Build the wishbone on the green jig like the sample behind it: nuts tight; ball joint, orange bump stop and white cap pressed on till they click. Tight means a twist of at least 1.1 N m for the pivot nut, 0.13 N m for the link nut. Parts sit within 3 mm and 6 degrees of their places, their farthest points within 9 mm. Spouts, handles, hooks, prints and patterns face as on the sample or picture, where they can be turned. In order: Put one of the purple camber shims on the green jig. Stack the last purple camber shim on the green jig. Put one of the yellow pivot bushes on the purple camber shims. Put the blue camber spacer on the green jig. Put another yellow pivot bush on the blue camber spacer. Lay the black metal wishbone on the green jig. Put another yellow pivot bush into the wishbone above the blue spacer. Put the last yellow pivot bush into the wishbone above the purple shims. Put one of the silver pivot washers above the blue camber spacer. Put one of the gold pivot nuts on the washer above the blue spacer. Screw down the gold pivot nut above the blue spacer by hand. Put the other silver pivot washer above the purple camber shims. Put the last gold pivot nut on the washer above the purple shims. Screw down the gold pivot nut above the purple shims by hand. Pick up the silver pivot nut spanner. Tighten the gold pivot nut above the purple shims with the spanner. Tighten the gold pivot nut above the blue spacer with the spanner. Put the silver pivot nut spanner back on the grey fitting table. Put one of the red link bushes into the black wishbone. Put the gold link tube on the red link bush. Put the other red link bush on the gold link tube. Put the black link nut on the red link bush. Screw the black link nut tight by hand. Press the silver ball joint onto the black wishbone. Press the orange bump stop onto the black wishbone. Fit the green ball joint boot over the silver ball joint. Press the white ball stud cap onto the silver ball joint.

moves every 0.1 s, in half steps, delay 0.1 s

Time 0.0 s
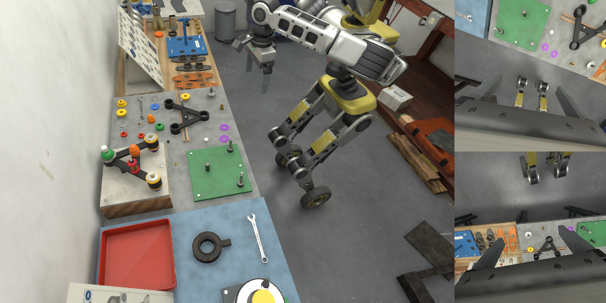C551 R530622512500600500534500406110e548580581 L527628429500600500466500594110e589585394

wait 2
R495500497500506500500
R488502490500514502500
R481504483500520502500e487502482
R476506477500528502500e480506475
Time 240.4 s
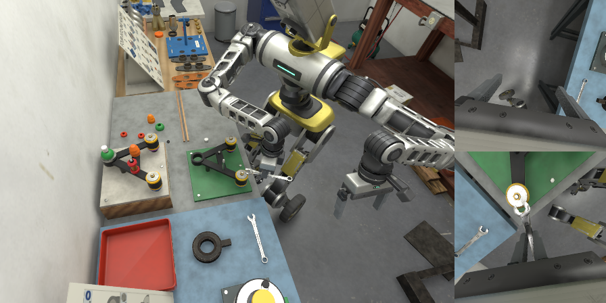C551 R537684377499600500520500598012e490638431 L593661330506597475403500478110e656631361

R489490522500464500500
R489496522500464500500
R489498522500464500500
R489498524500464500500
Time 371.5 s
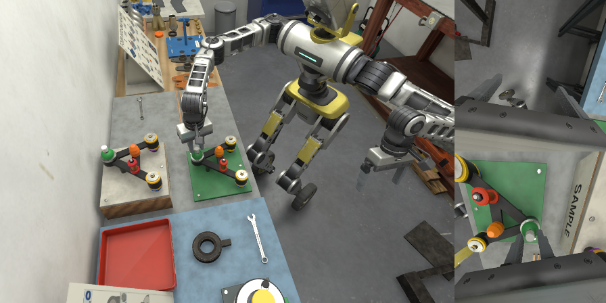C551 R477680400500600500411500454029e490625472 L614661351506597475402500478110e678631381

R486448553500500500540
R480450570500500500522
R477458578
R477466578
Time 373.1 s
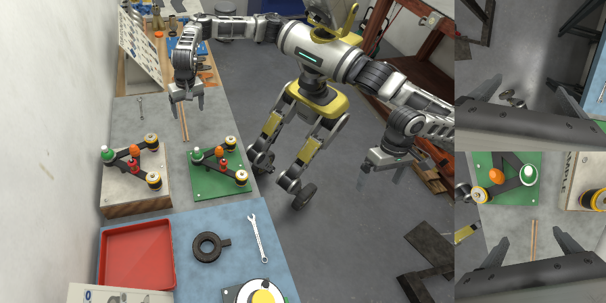C551 R469665430500600500411500454090e477619501 L614661351506597475402500478110e678631381

hold
hold
hold
hold
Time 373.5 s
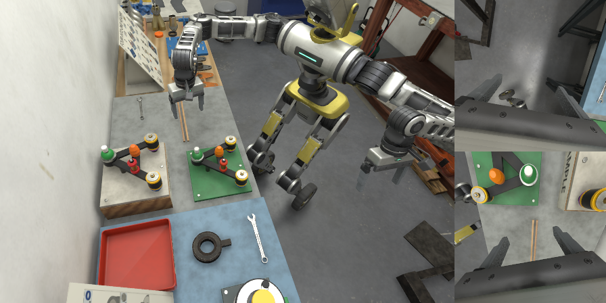C551 R469665430500600500411500454090e477619501 L614661351506597475402500478110e678631381

done
